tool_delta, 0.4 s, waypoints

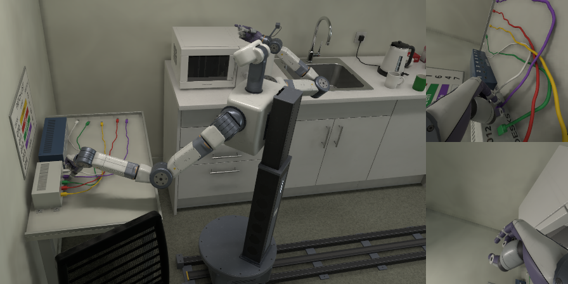R 196 730 2118, -88 -37 -30, -37 12 92, 14, tips 15 26 125, 16 67 125, 6 44 75, -10 40 66, -21 39 59. L -551 1248 1441, -50 86 -11, 23 0 -97, 0, tips 16 -35 125, 18 -51 126, 6 -44 71, -10 -40 63, -21 -39 57. Base. Camera 1303, 5 57 82, 100 -8 0

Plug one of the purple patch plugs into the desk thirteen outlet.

R500500500500500500499t500500500i500500500r500500500l500500500 L492501504500500500501t501482494i502515494m500500495r500500495l500499496 B500500500
